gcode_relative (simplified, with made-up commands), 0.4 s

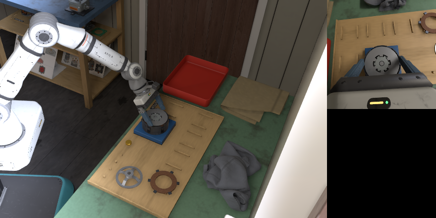R 697 70 100, 48 -23 -85, -45 -89 -1, 104. Base. Camera 683 -1056 1188, 3 73 -68, 100 1 5

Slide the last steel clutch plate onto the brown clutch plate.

G91 G1 X-0.6 Y0.3 Z-2.8 A0.0 B0.0 C0.0 S99.9
